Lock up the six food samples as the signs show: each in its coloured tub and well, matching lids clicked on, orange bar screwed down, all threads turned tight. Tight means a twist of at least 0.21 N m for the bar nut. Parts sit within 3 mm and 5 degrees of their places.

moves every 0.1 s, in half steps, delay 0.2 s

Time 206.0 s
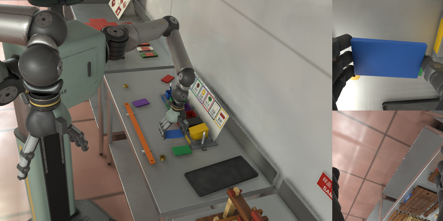C536 R448640387500600501563500578126t500425645i523574647m500574647r477574647e377573412 L535755569500600500596500528086t500552645i523449646m500449646r477449646e511645623

L498484621500496500500e405484548
L500484618
L499484622501496498500
L501482623
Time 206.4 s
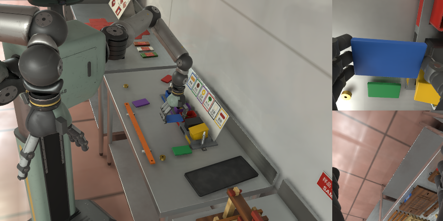C536 R448640387500600501563500578126t500425645i523574647m500574647r477574647e377573412 L535752595500600499595500531086t500552645i523449646m500449646r477449646e490641634

L501482623501496498500e446486512
L499482619e457488508
L499482619500498500500e466486506
L499482622501498498500e480486502
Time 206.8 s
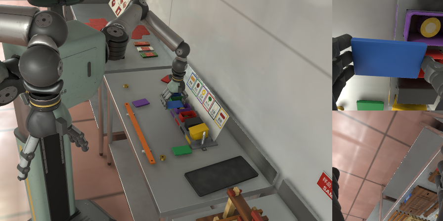C536 R448640387500600501563500578126t500425645i523574647m500574647r477574647e377573412 L535749618500600500594500533086t500552645i523449646m500449646r477449646e477637638

L499484619503498500500e489492501
L499486619503496500500
L498492611
L498506592
